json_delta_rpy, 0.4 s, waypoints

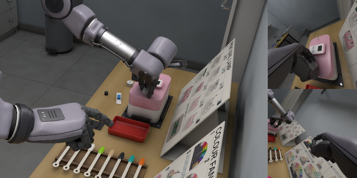R 330 -200 293, 35 33 -88, 64 60 48, 0, tips 32 78 95, 26 110 122, 5 41 64, -11 37 59, -27 36 54. L 331 323 114, 0 -1 -100, 55 -84 0, 34, tips 14 -22 124, 23 -71 125, 5 -71 125, -12 -41 60, -27 -39 54. Base. Camera 537 -690 759, -20 82 -53, 95 30 10

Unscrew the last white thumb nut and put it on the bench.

{"right": {"position": {"x": -0.3, "y": 0.0, "z": -0.1}, "thumb": {"thumb_x": 0.0, "thumb_y": 0.8, "thumb_z": 0.0}, "index": {"index_x": 0.3, "index_y": 0.1, "index_z": 0.0}, "middle": {"middle_x": 0.0, "middle_y": 0.0, "middle_z": -0.1}, "ring": {"ring_x": 0.1, "ring_y": -0.2, "ring_z": -0.2}, "little": {"little_x": 0.1, "little_y": 0.0, "little_z": -0.1}}, "left": {"position": {"x": -1.4, "y": -0.9, "z": -1.0}, "rotation": {"roll": 0.3, "pitch": -0.1, "yaw": -49.2}, "grip": 0.37, "thumb": {"thumb_x": 0.7, "thumb_y": 0.2, "thumb_z": 0.0}, "index": {"index_x": -0.4, "index_y": -0.5, "index_z": 0.1}, "middle": {"middle_x": 0.0, "middle_y": -1.5, "middle_z": 0.2}, "ring": {"ring_x": 0.1, "ring_y": 1.0, "ring_z": 6.0}, "little": {"little_x": 0.1, "little_y": 1.2, "little_z": 5.5}}, "base": {"forward": -0.1, "left": 0.2, "turn_left": 0.0}}
